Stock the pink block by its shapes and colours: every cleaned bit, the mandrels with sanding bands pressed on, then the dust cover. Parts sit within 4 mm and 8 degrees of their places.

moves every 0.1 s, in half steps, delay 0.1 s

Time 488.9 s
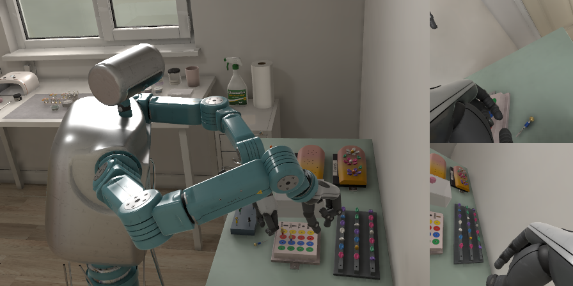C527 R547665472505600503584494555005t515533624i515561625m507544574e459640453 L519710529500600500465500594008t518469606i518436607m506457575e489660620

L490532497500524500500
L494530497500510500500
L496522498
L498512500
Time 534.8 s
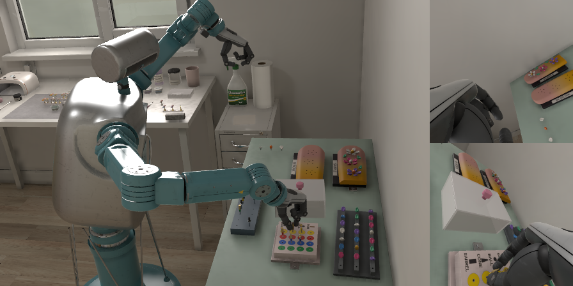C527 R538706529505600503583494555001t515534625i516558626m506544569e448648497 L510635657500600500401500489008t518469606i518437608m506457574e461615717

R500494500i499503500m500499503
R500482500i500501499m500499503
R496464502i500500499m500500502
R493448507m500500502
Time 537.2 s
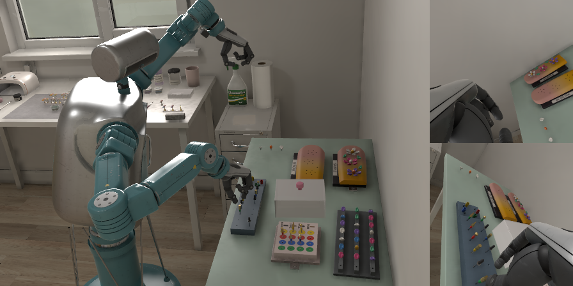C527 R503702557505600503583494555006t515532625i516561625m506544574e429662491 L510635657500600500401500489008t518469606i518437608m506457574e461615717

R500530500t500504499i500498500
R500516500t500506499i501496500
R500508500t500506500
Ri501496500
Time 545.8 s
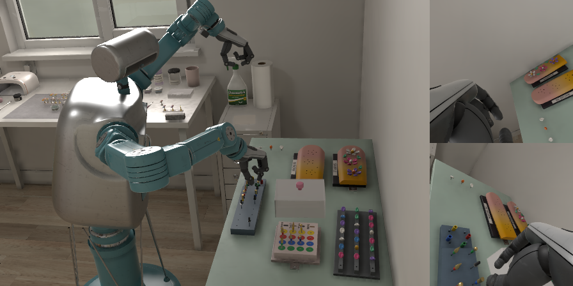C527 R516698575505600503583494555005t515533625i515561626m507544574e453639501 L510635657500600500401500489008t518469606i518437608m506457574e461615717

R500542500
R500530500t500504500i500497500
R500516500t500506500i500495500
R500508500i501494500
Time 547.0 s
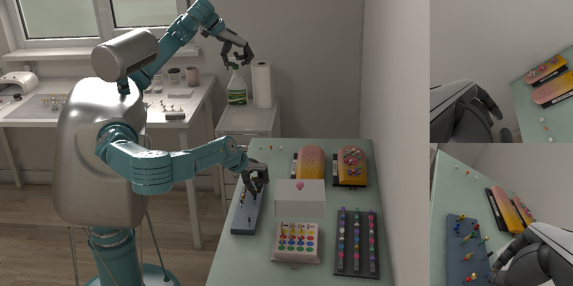C527 R516706575505600503583494555000t515538624i517556626m507544571e454641501 L510635657500600500401500489008t518469606i518437608m506457574e461615717

R500488500
R500484500
R500480500
R500468500
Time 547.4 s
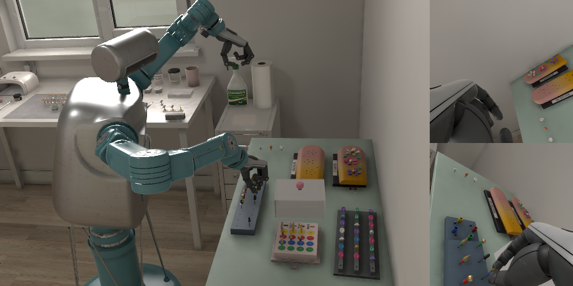C527 R516703575505600503583494555000t515538625i517556626m507544570e453640501 L510635657500600500401500489008t518469606i518437608m506457574e461615717

R502456496
R506444477
R511440453
R518460424
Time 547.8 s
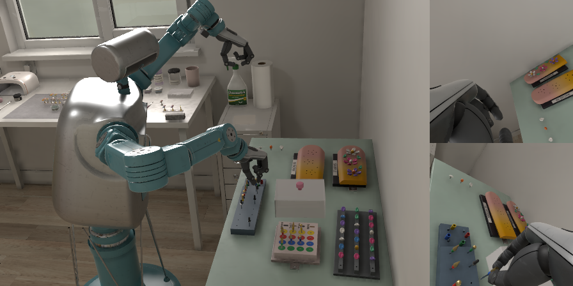C527 R517694573505600503583494555000t515538625i517556626m507544570e451639500 L510635657500600500401500489008t518469606i518437608m506457574e461615717

R522486405
R525500397
R525502395
R523502393
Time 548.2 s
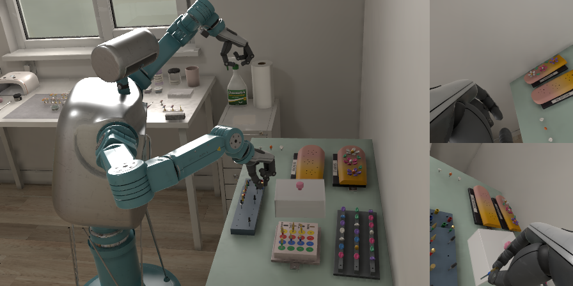C527 R522689552505600504583494555000t515538625i517556626m507544570e440648494 L510635657500600500401500489008t518469606i518437608m506457574e461615717

R525500393t501504499m500500499
R525500395
R523504399
R519522413
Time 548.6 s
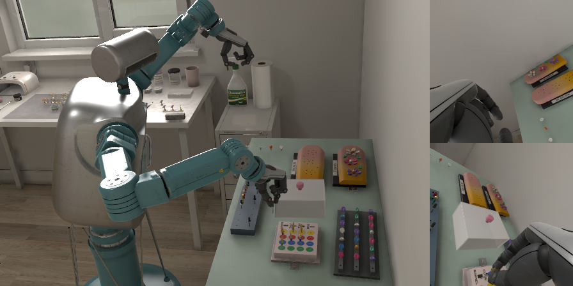C527 R526689532505600504583494555000t515538625i517556626m507544569e437651493 L510635657500600500401500489008t518469606i518437608m506457574e461615717

R515540436
R508546465
R503540488
R502524500
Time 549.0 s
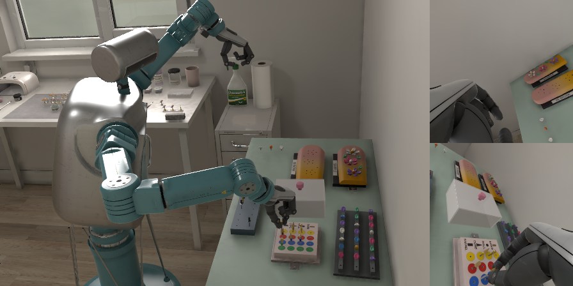C527 R529696518505600504583494555000t515538625i517556626m507544569e437652493 L510635657500600500401500489008t518469606i518437608m506457574e461615717

R500512502
hold
hold
hold
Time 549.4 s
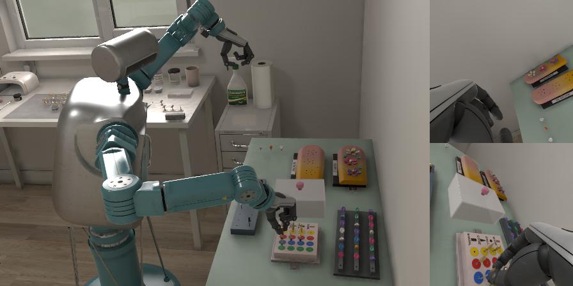C527 R529700517505600503583494555000t515538625i517556626m507544569e437653493 L510635657500600500401500489008t518469606i518437608m506457574e461615717

hold
R500500500
R500502502
R500506504
R500506504
R502506502
hold
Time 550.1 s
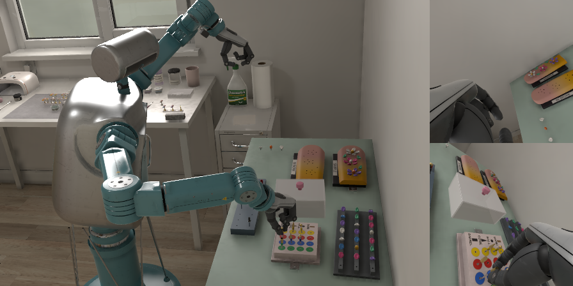C527 R529701518505600503583494555000t515538625i517556626m507544569e438653493 L510635657500600500401500489008t518469606i518437608m506457574e461615717

R502504500
R502506500
R500506500
R500504500
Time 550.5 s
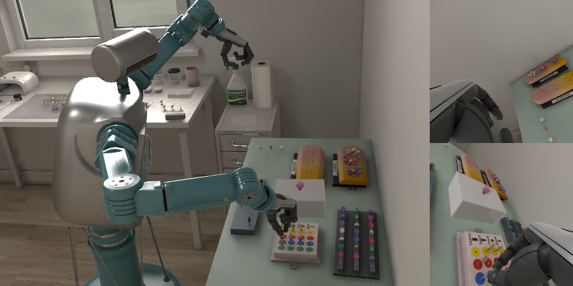C527 R530702518505600503583494555000t515538625i517556626m507544569e438653493 L510635657500600500401500489008t518469606i518437608m506457574e461615717

hold
hold
hold
R500504500
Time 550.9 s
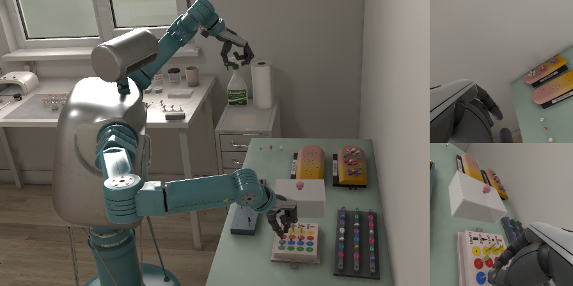C527 R530702518505600503583494555000t515538625i517556626m507544569e438653493 L510635657500600500401500489008t518469606i518437608m506457574e461615717

R498510502
R498512502
R500510502t501503499i500497499
R500508502t500501500i500499500
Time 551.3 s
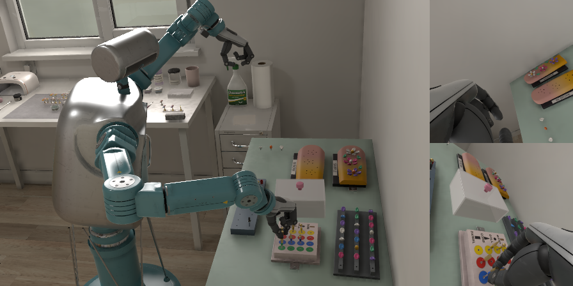C527 R530704518505600503583494555000t515538625i517556626m507544569e438653493 L510635657500600500401500489008t518469606i518437608m506457574e461615717

Rt500499500i500501500
Rt500498500i500501500
Rt500498500i500502500
R500500500t500497500i500503500
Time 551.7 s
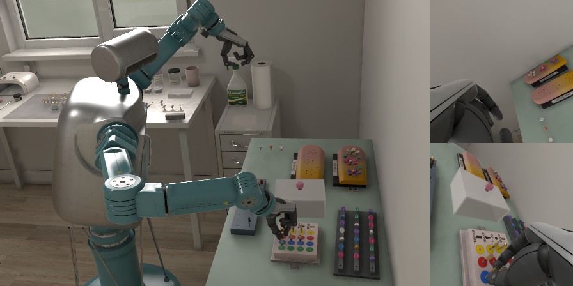C527 R530705519505600503583494555000t515537625i516558626m507544569e438653493 L510635657500600500401500489008t518469606i518437608m506457574e461615717

Rt500496500i500504500
Ri499503500m500500502
R500492500
R500480500m500500502
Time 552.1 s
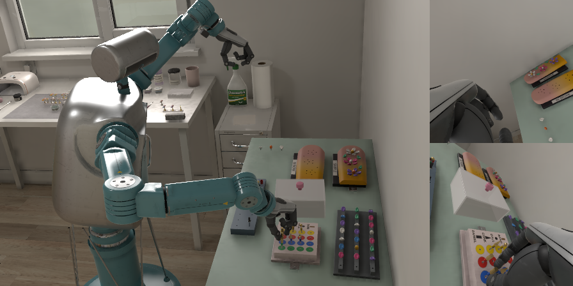C527 R530705519505600503583494555004t515533625i516561626m507544570e438653493 L510635657500600500401500489008t518469606i518437608m506457574e461615717

R497462506m500500502
R492450515m500500502
R480458542m500500502
R467478570m500500502
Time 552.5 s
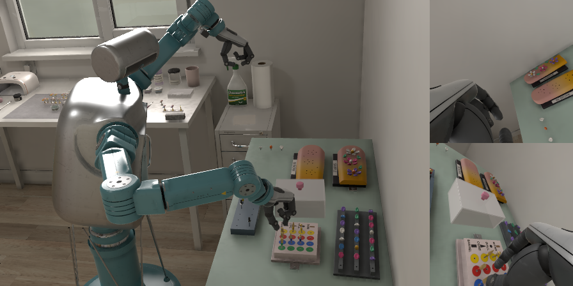C527 R528696521505600503583494555005t515533625i516561626m507544572e437653493 L510635657500600500401500489008t518469606i518437608m506457574e461615717

R459492585
R457498589
R459500591
R459502589
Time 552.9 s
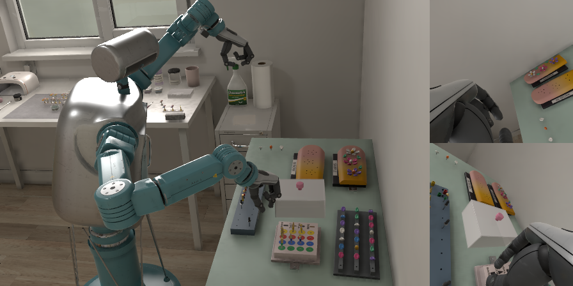C527 R519695542505600503583494555005t515533625i515561626m507544574e434655492 L510635657500600500401500489008t518469606i518437608m506457574e461615717

R457500589
R457500589
R461500583e523478508 Le500498500
R466500574e527478509
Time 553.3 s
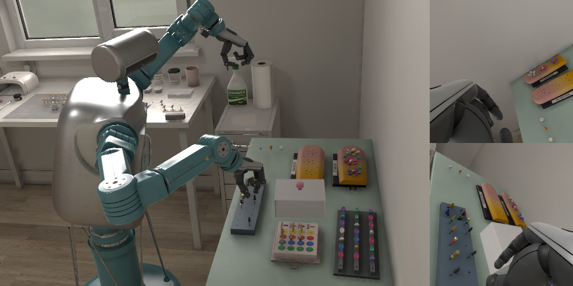C527 R511695558505600503583494555005t515533625i515561626m507544574e436653493 L510635657500600500401500489008t518469606i518437608m506457574e461615717

R472502557
R482500538
R490500521
R495500511
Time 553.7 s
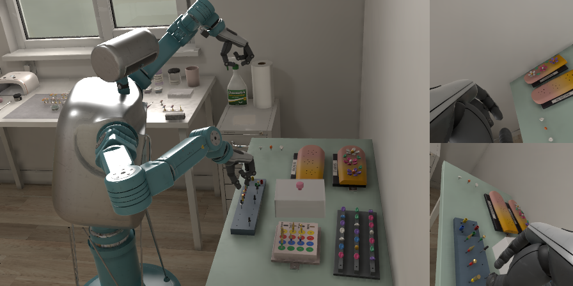C527 R506695569505600503583494555005t515533625i515561626m507544574e441648494 L510635657500600500401500489008t518469606i518437608m506457574e461615717

R498500504
hold
hold
R500510500
R502522500
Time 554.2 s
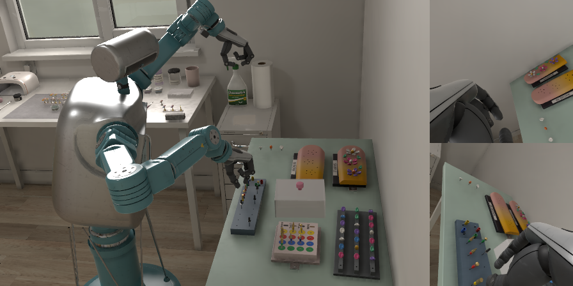C527 R505695570505600503583494555005t515533625i515561626m507544574e442647495 L510635657500600500401500489008t518469606i518437608m506457574e461615717

R502538500
R500548500
R500542500
R500528500t500504500i500496500
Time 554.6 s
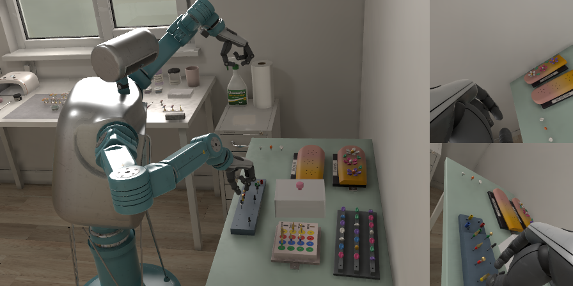C527 R506702570505600503583494555005t515533625i515561626m507544574e442648495 L510635657500600500401500489008t518469606i518437608m506457574e461615717

R500516500t500506500i501493500
hold
R502502500t500506499i501493499
Rt500502499i500496499
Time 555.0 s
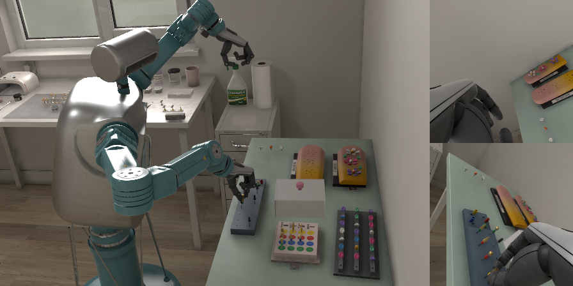C527 R506706570505600503583494555000t515537625i516556626m507544574e443649495 L510635657500600500401500489008t518469606i518437608m506457574e461615717

Rt501504498i501494498m500500499
Ri501495498m500500497
hold
R500496500t500505499m500500497
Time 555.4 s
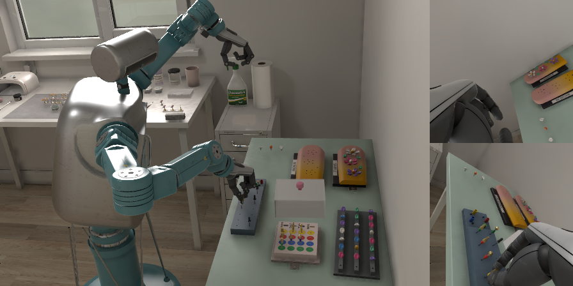C527 R506706570505600503583494555000t515537624i516555626m507544572e443649495 L510635657500600500401500489008t518469606i518437608m506457574e461615717

R500494500
R500490500
R500486500
R498484502
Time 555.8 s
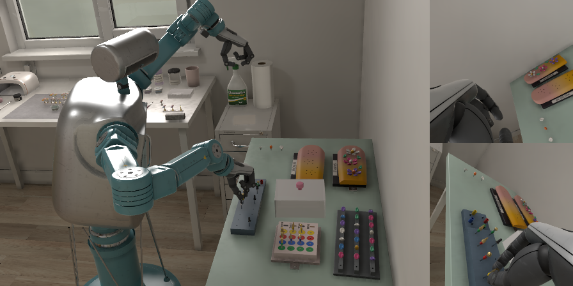C527 R506705570505600503583494555000t515537625i516555626m507544570e443649495 L510635657500600500401500489008t518469606i518437608m506457574e461615717

R500480500
R500468500
R504456496
R514448478m500500499
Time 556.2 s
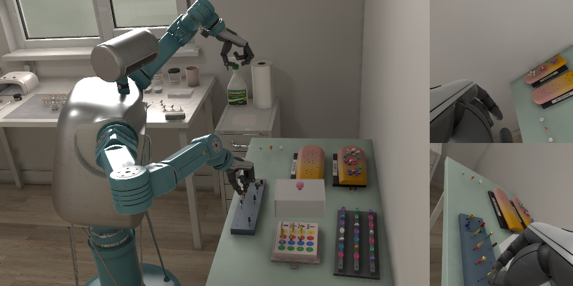C527 R506700570505600503583494555000t515537625i516555626m507544570e442648495 L510635657500600500401500489008t518469606i518437608m506457574e461615717

R528446457
R543464433
R553486416
R556500407
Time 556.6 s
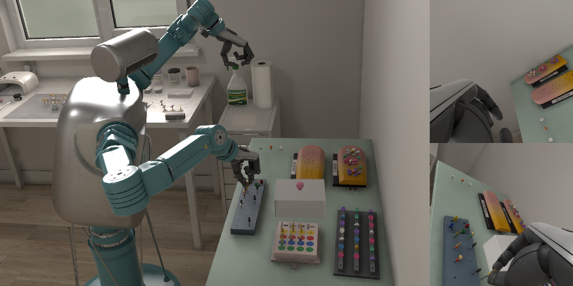C527 R513690559505600504583494555000t515537625i516555626m507544569e438650494 L510635657500600500401500489008t518469606i518437608m506457574e461615717

R558502407
R559502409
R557504411
R548520422
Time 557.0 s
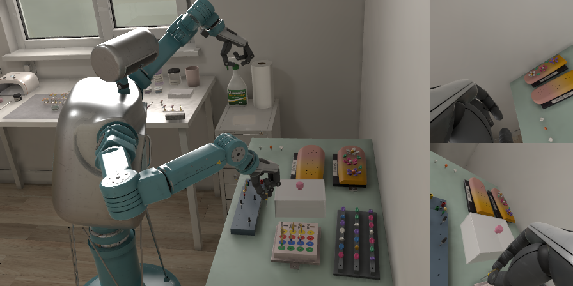C527 R525690540505600504583494555000t515537625i516555626m507544569e439649494 L510635657500600500401500489008t518469606i518437608m506457574e461615717

R538536440
R521542468
R507536489e504510498
R500524500e500512498
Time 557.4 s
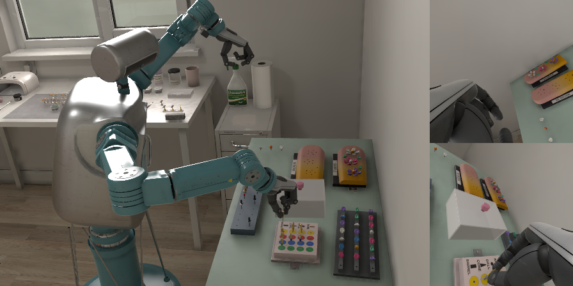C527 R532697529505600504583494555000t515537625i516555626m507544569e442649495 L510635657500600500401500489008t518469606i518437608m506457574e461615717

R500512500
R500504500
hold
hold
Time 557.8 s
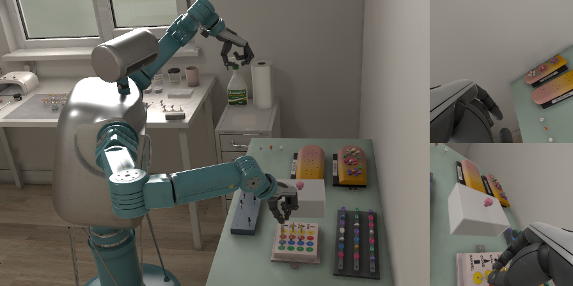C527 R532700529505600503583494555000t515537625i516555626m507544569e441650494 L510635657500600500401500489008t518469606i518437608m506457574e461615717

hold
R500502502
R499504506
R499506506
R500506504
R502506502
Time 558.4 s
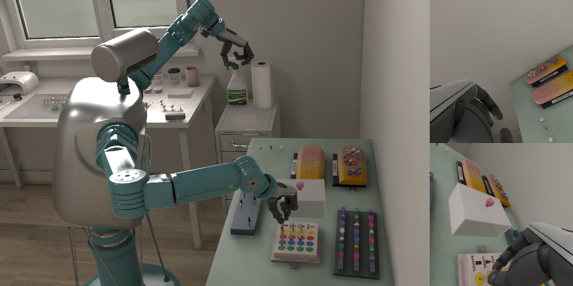C527 R532701530505600503583494555000t515537625i516555626m507544569e442650494 L510635657500600500401500489008t518469606i518437608m506457574e461615717

R504504500
R502504500
R500504500
R500504500
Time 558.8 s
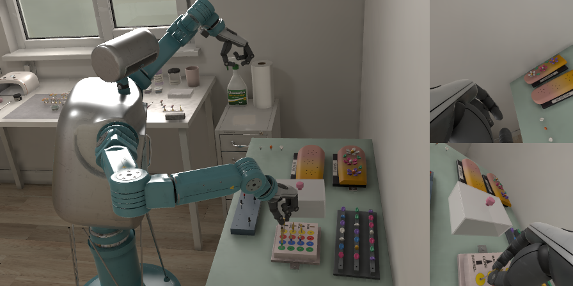C527 R532702530505600503583494555000t515537625i516555626m507544569e442650495 L510635657500600500401500489008t518469606i518437608m506457574e461615717

Rt501505499i500496499
hold
hold
hold
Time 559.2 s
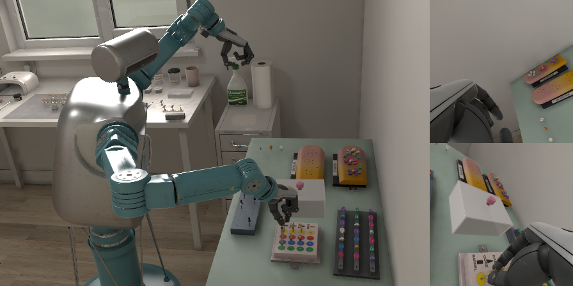C527 R532702530505600503583494555000t515538625i516555626m507544569e442650495 L510635657500600500401500489008t518469606i518437608m506457574e461615717

R500506500
R498510500
R498512502
R500510502t501503499i501497499
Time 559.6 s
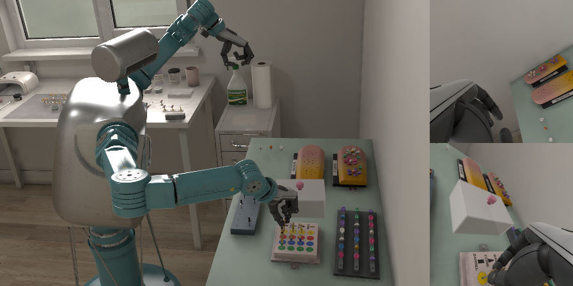C527 R532703530505600503583494555000t515538625i516556626m507544569e442650495 L510635657500600500401500489008t518469606i518437608m506457574e461615717

R500508502t500501500i500499500
Rt500499500i500501500
Rt500499500i500501500
Rt500498500i500502500
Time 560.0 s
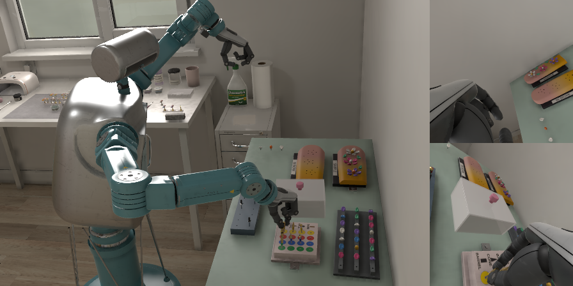C527 R532705530505600503583494555000t515537625i516556626m507544569e442650495 L510635657500600500401500489008t518469606i518437608m506457574e461615717

Rt500497500i500503500
Rt500495500i499505500m500500501
Rt500497500m500500502
R500492500i499502499m500499503
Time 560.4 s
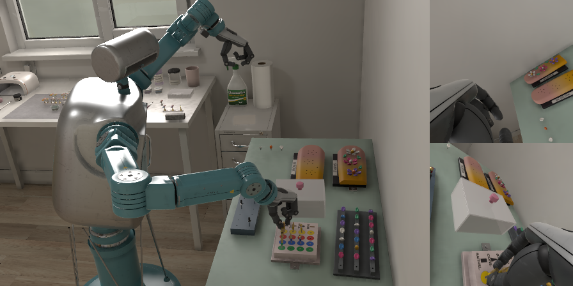C527 R532705530505600503583494555002t515534625i516559626m507544569e442650495 L510635657500600500401500489008t518469606i518437608m506457574e461615717

R500480500m500499503
R495466511m499500502
R487454526m499500502
R471462551
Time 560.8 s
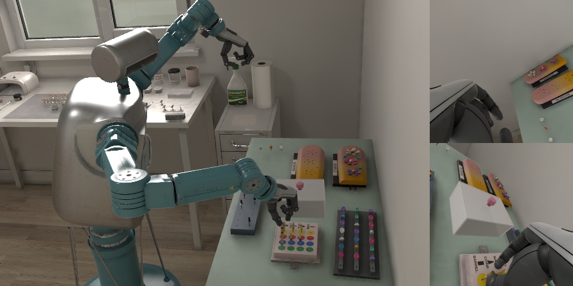C527 R531701531505600503583494555004t515532625i515561625m507543572e442650495 L510635657500600500401500489008t518469606i518437608m506457574e461615717

R458482577
R449496592m500500501
R448500596
R448500596
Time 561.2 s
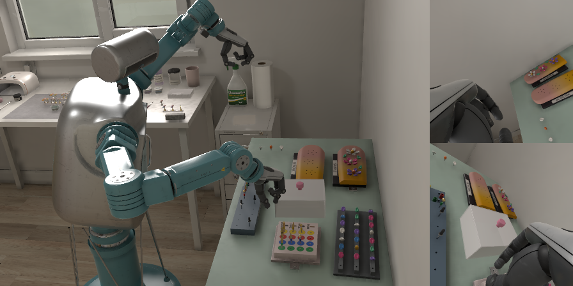C527 R523696546505600503583494555005t515532625i515561625m506543574e440650494 L510635657500600500401500489008t518469606i518437608m506457574e461615717

R450500596e521482508
R451502590
R456502581
R467500564
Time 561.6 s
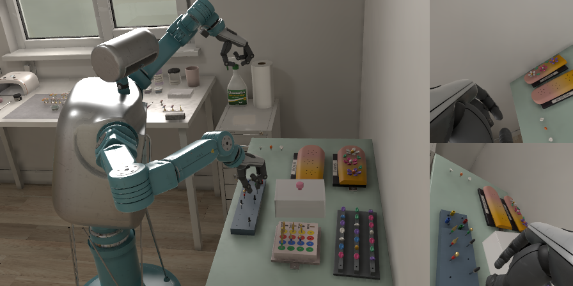C527 R511696568505600503583494555005t515532625i515561625m506543574e445644497 L510635657500600500401500489008t518469606i518437608m506457574e461615717

R477500545
R487500526
R493500513
R496500504
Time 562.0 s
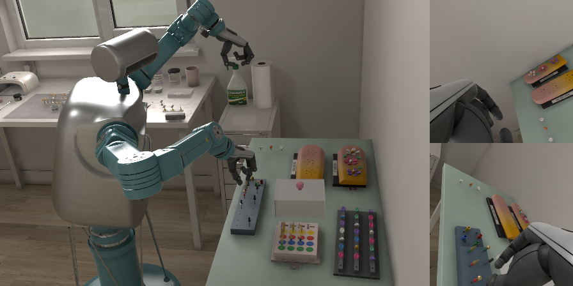C527 R507696577505600503583494555005t515532625i515561625m506543574e448640499 L510635657500600500401500489008t518469606i518437608m506457574e461615717

hold
hold
R500510500
R500522500
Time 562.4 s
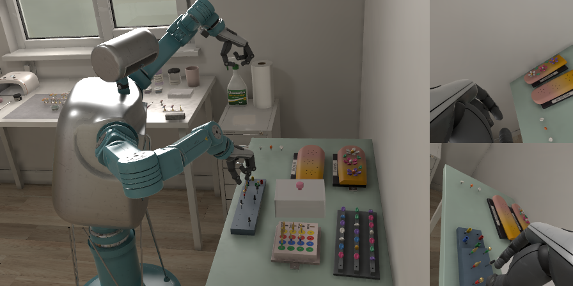C527 R507696577505600503583494555005t515532625i515561625m506543574e448641499 L510635657500600500401500489008t518469606i518437608m506457574e461615717

R500538500
R502546500
R502542500
R500530500t500504499i500498500
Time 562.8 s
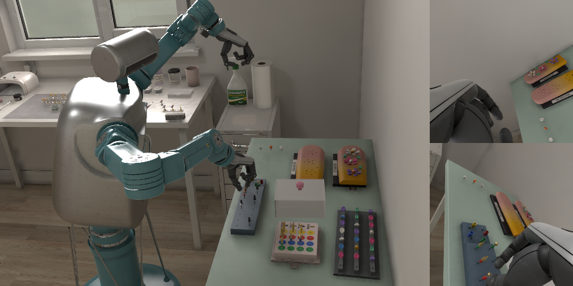C527 R507703577505600503583494555005t515532625i515561625m506543574e450642499 L510635657500600500401500489008t518469606i518437608m506457574e461615717

R500516500t500507499i501496500
R500506500
R500502500t500504500i501496500
Rt500503500i500496500
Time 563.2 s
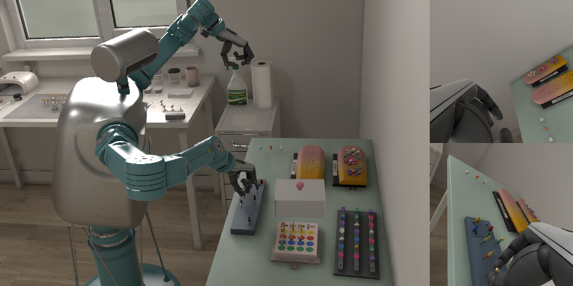C527 R507707577505600503583494555000t515538624i516558625m506543574e451643499 L510635657500600500401500489008t518469606i518437608m506457574e461615717

Rt500503500i500496500
Rt500499500i500499500
Rt500503499i500497499m500500498
R500496500m500500497
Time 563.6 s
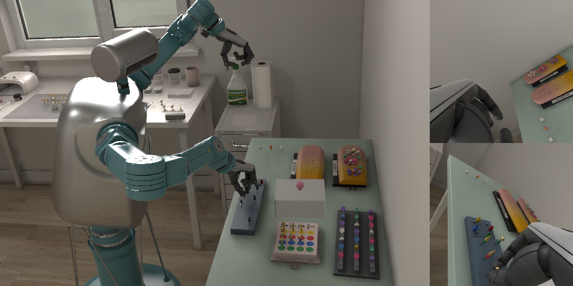C527 R507707577505600503583494555000t515538625i516556626m506543574e451643499 L510635657500600500401500489008t518469606i518437608m506457574e461615717

R500494500t500505499i500496499m500500497
R500490500m500500497
R500486500i501496499m500500497
R500484500
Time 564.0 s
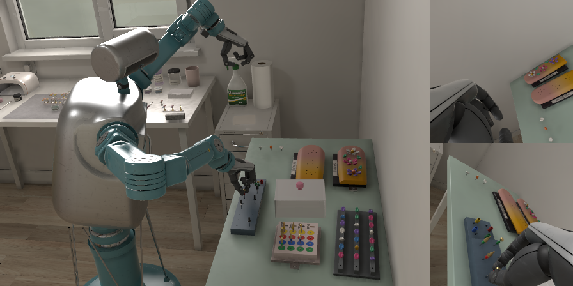C527 R507706577505600503583494555000t515540624i516555626m506543571e451643499 L510635657500600500401500489008t518469606i518437608m506457574e461615717

R500480500
R500470500
R504458498e492496497
R512444483
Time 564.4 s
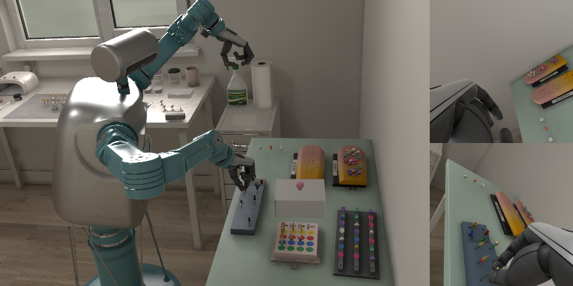C527 R507701577505600503583494555000t515540624i517555626m506543569e449642499 L510635657500600500401500489008t518469606i518437608m506457574e461615717

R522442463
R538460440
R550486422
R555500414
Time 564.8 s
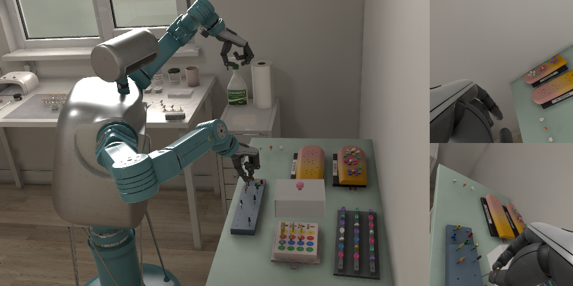C527 R512691570505600503583494555000t515540624i517555626m506543569e445643497 L510635657500600500401500489008t518469606i518437608m506457574e461615717

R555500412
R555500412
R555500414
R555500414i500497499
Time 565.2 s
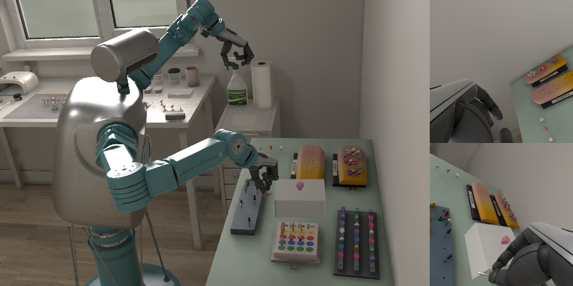C527 R523690551505600504583494555000t515541624i517554625m506543569e442646495 L510635657500600500401500489008t518469606i518437608m506457574e461615717

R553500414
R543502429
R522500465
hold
